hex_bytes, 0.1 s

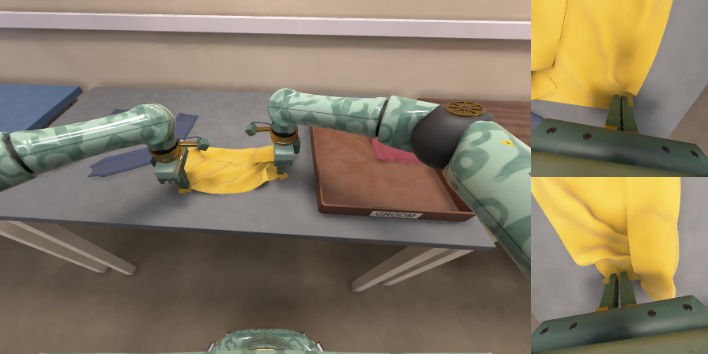R 45 470 401, 0 100 -1, -1 1 100, 6. L -233 473 347, 0 100 0, 3 0 -100, 1. Base. Head 0 52. Camera 486, 0 79 62, 100 0 0

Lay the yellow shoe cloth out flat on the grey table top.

8488147CC7F7800829B58800800800800800800FD9800800800800800
